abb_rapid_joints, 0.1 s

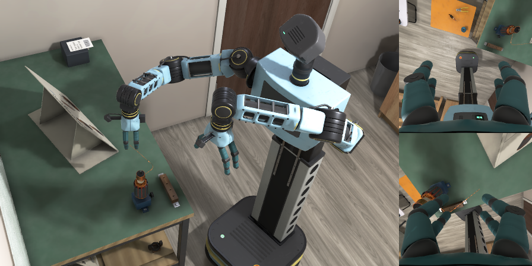R joints 57 52 -40 87 68 -110 150, 516 -353 235, 0 0 -100, -61 -79 0, 57, tips 19 -37 131, 19 37 131, -19 37 131, -19 -37 131. L joints 138 7 -117 63 -40 97 -42, 481 30 477, 0 0 -100, 0 -100 0, 112, tips 19 66 131, 19 -66 131, -19 -66 131, -19 66 131. Torso joints 816. Base. Camera 1221 624 1631, -49 -45 -75, -73 68 7
T_ROB_R: MoveAbsJ [56.9,51.6,-40.1,87.4,67.6,-110.4,150.4], vmax, fine, tool0;
T_ROB_R: g_MoveTo 57.1;
T_ROB_R: Set_thumb [18.6,-36.6,131.3];
T_ROB_R: Set_index [18.6,36.8,130.9];
T_ROB_R: Set_middle [-18.6,36.9,131.2];
T_ROB_R: Set_ring [-18.6,-37.1,130.9];
T_ROB_L: MoveAbsJ [137.5,6.7,-116.6,63.4,-40.5,97.3,-41.6], vmax, fine, tool0;
T_ROB_L: g_MoveTo 111.7;
T_ROB_L: Set_thumb [18.6,66.1,131.0];
T_ROB_L: Set_index [18.6,-66.1,131.0];
T_ROB_L: Set_middle [-18.6,-66.1,131.0];
T_ROB_L: Set_ring [-18.6,66.1,131.0];
Set_torso [816.2];
Set_base [0.0,0.0,0.0];

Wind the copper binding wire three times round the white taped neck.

Stop;
